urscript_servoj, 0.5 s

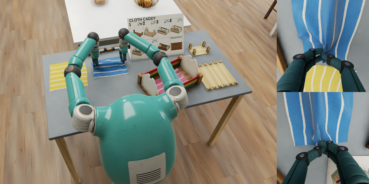R joints 100 31 -56 51 74 -96 37, 650 -103 909, 5 1 -100, 100 2 5, 0, tips 0 1 143, 12 -1 145, -12 1 145. L joints 102 29 -59 48 76 -95 39, 650 94 908, 3 0 -100, -100 -1 -3, 0, tips 0 5 142, 12 -8 146, -12 -8 146. Torso joints 429. Base. Camera -586 215 2090, 60 -22 -77, -29 -96 5
servoj([1.7507, 0.5465, -0.9846, 0.8911, 1.2924, -1.6668, 0.6473]) # right
rq_move(255) # right
set_thumb([0.000, 0.001, 0.143]) # right
set_index([0.012, -0.001, 0.145]) # right
set_middle([-0.012, 0.001, 0.145]) # right
servoj([1.7798, 0.5141, -1.0220, 0.8341, 1.3212, -1.6647, 0.6759]) # left
rq_move(255) # left
set_thumb([0.000, 0.005, 0.142]) # left
set_index([0.012, -0.008, 0.146]) # left
set_middle([-0.012, -0.008, 0.146]) # left
set_torso([0.429])
set_base([0.000, 0.000, 0.0000])

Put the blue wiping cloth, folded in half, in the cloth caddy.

servoj([1.7589, 0.5474, -0.9811, 0.8884, 1.2948, -1.6764, 0.6462]) # right
rq_move(254) # right
set_thumb([0.000, 0.018, 0.132]) # right
set_index([0.012, -0.016, 0.137]) # right
set_middle([-0.012, -0.015, 0.137]) # right
servoj([1.7874, 0.5146, -1.0181, 0.8309, 1.3232, -1.6737, 0.6747]) # left
set_thumb([0.000, -0.010, 0.133]) # left
set_index([0.012, 0.008, 0.138]) # left
set_middle([-0.012, 0.009, 0.137]) # left
